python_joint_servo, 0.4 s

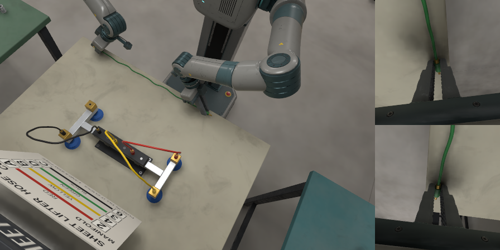R joints 105 48 -126 125 77 -93 -13, 482 -384 16, 0 -50 -87, 100 0 0, 12. L joints 106 16 -124 118 94 -87 6, 480 176 16, 0 50 -87, -100 0 0, 12. Torso joints 715. Base. Camera 962 257 949, -38 -11 -92, -51 85 11
right.servo_j([1.838, 0.833, -2.200, 2.187, 1.341, -1.623, -0.228])
right.gripper.move(0.012)
left.servo_j([1.845, 0.279, -2.170, 2.057, 1.636, -1.513, 0.106])
left.gripper.move(0.012)
torso.move(0.715)
base.move(0.000, 0.000, 0.000)

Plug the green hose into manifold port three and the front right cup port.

right.servo_j([1.922, 0.870, -2.149, 2.197, 1.423, -1.654, -0.257])
right.gripper.move(0.000)
left.servo_j([1.919, 0.301, -2.108, 2.072, 1.702, -1.535, 0.119])
left.gripper.move(0.000)
